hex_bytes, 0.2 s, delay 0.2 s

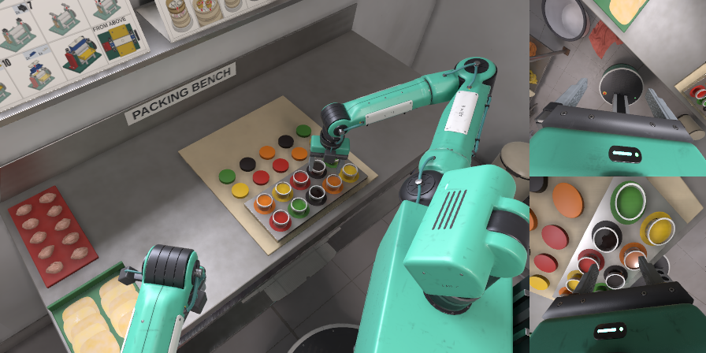R 216 987 787, 0 100 0, 100 0 -9, 75. L -133 821 276, 0 100 0, 35 0 94, 110. Base. Camera 1083, 2 80 60, 100 -3 0

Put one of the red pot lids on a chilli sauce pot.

8EC5E484D8008008005127FB7FF7FE800800800000800800800
